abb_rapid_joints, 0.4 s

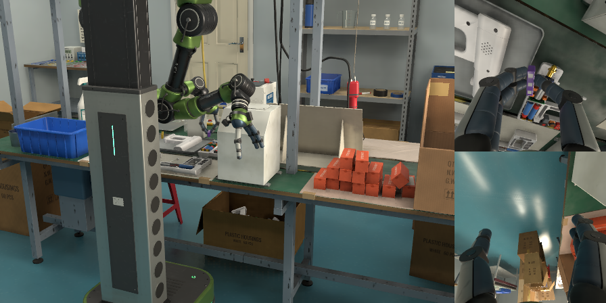R joints 92 -28 144 -42 -99 -91, -4 -461 939, -4 -31 -95, 99 -14 0, 126, tips 0 -75 146, 12 74 147, -12 74 147. L joints -20 21 75 30 -73 125, 586 -17 823, -1 3 -100, 30 -95 -3, 7, tips 0 13 145, 12 -12 147, -12 -11 147. Torso joints 644. Base. Camera -1633 -1087 1468, 88 38 -29, 40 -92 -1
T_ROB_R: MoveAbsJ [92.4,-28.1,143.7,-41.9,-99.2,-91.1], vmax, fine, tool0;
T_ROB_R: g_MoveTo 126.1;
T_ROB_R: Set_thumb [0.0,-74.9,145.6];
T_ROB_R: Set_index [11.5,73.7,146.7];
T_ROB_R: Set_middle [-11.5,73.7,146.7];
T_ROB_L: MoveAbsJ [-20.2,21.5,74.6,30.5,-72.8,124.6], vmax, fine, tool0;
T_ROB_L: g_MoveTo 7.1;
T_ROB_L: Set_thumb [0.0,13.1,145.1];
T_ROB_L: Set_index [11.5,-11.6,146.5];
T_ROB_L: Set_middle [-11.5,-10.6,146.7];
Set_torso [644.3];
Set_base [0.0,0.0,0.0];

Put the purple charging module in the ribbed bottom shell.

T_ROB_R: MoveAbsJ [92.3,-28.2,143.8,-41.9,-99.2,-91.1], vmax, fine, tool0;
T_ROB_L: MoveAbsJ [-31.7,20.8,75.9,29.0,-71.4,128.9], vmax, fine, tool0;
T_ROB_L: g_MoveTo 0.0;
T_ROB_L: Set_thumb [0.0,3.3,140.3];
T_ROB_L: Set_index [11.5,-4.0,143.4];
T_ROB_L: Set_middle [-11.5,-0.6,142.7];
